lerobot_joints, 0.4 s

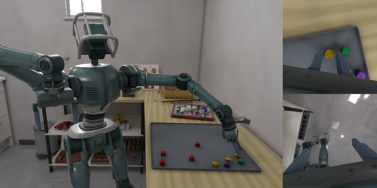R joints -21 128 34 112 -54 83 -141, 382 -291 291, 0 0 -100, 0 -100 0, 110. L joints 92 48 -119 56 -90 48 42, 629 490 48, 37 20 -91, 48 -88 0, 32. Torso joints 439. Base. Camera 1091 -431 583, -79 55 -26, 57 82 1
{"right_j1.pos": -21.3, "right_j2.pos": 128.4, "right_j3.pos": 34.0, "right_j4.pos": 112.4, "right_j5.pos": -54.5, "right_j6.pos": 83.1, "right_j7.pos": -141.4, "right_grip.pos": 100, "left_j1.pos": 92.2, "left_j2.pos": 48.2, "left_j3.pos": -119.2, "left_j4.pos": 56.0, "left_j5.pos": -90.4, "left_j6.pos": 48.3, "left_j7.pos": 42.1, "left_grip.pos": 29, "t1.pos": 439.3, "forward.pos": 0.0, "left.pos": 0.0, "turn_left.pos": 0.0}

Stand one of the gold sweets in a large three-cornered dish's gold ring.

{"right_j1.pos": -21.3, "right_j2.pos": 128.4, "right_j3.pos": 34.0, "right_j4.pos": 112.4, "right_j5.pos": -54.5, "right_j6.pos": 83.1, "right_j7.pos": -141.4, "right_grip.pos": 100, "left_j1.pos": 90.5, "left_j2.pos": 47.5, "left_j3.pos": -119.0, "left_j4.pos": 54.8, "left_j5.pos": -90.2, "left_j6.pos": 47.1, "left_j7.pos": 42.0, "left_grip.pos": 25, "t1.pos": 439.3, "forward.pos": -0.2, "left.pos": 0.1, "turn_left.pos": 0.0}
